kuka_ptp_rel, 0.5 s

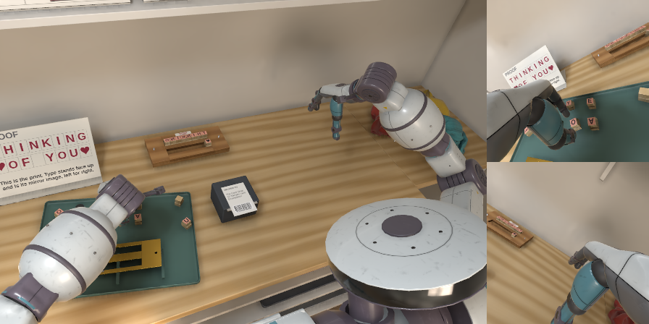R joints 108 55 -40 117 -116 102 -135, 720 -282 246, 0 0 -100, 100 0 0, 119, tips 21 -14 152, 30 130 154, 6 130 155. L joints 146 77 -111 123 59 -68 66, 690 385 64, 0 0 -100, -98 -22 0, 16, tips 21 -33 153, 23 -84 155, 8 -54 93. Torso joints 270. Base. Camera -13 418 1018, 60 -35 -72, -39 -91 12

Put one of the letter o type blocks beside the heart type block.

R: PTP_REL {A1 -1.31, A2 0.08, A3 0.06, A4 0.20, A5 -0.57, A6 -0.56, A7 -0.01}
L: PTP_REL {A1 -3.16, A2 -1.18, A3 -0.14, A4 -1.49, A5 -2.14, A6 2.03, A7 1.17}
L: GRIP(16.1)
SET_torso({t1 8.1})
